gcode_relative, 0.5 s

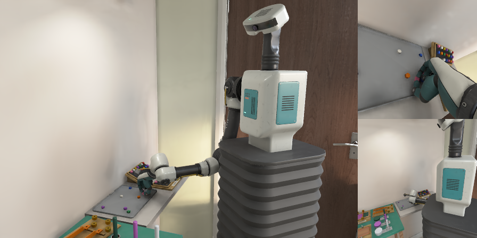R 410 -346 832, 2 -4 -100, 30 -95 4, 2, tips 18 34 106, 18 58 108, 6 44 70, -10 41 62, -22 40 56. Base. Camera 693 866 1445, -35 -92 -19, -93 36 0

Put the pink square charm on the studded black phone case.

G91 G1 X-36.1 Y-24.7 Z25.5 A0.1 B-0.1 C-11.9 S0.4
